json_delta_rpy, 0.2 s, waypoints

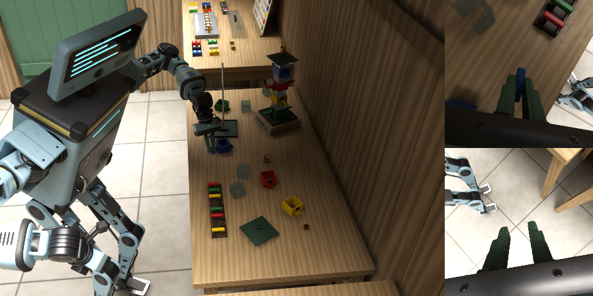R 351 -394 975, 5 44 -90, 99 -14 -1, 27. L 398 342 856, 28 -30 -91, -73 -68 0, 11. Base. Camera 928 -985 1968, -27 74 -61, 94 33 -1

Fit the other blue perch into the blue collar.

{"right": {"position": {"x": 0.9, "y": 0.0, "z": -0.1}}, "left": {"position": {"x": -7.8, "y": 33.5, "z": 1.0}, "rotation": {"roll": 0.5, "pitch": 0.1, "yaw": 16.5}, "grip": 0.00}, "base": {"forward": 0.0, "left": -0.5, "turn_left": 0.0}}
